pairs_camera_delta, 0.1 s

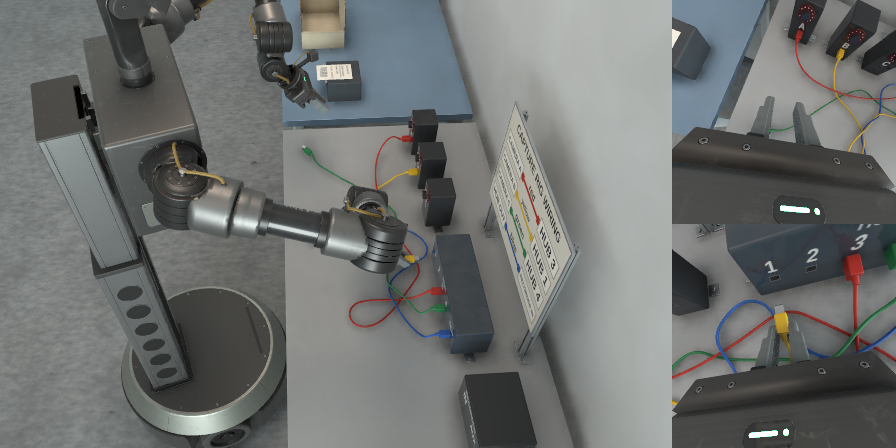R 176 91 1619, 63 45 63, 7 78 -62, 15. L -37 -336 1761, 62 38 69, 21 76 -61, 28. Base. Camera 2139, 0 -63 -78

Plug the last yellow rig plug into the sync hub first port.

R: position x=+9 y=+0 z=+1 grip=-15 | L: position x=+0 y=+0 z=+0
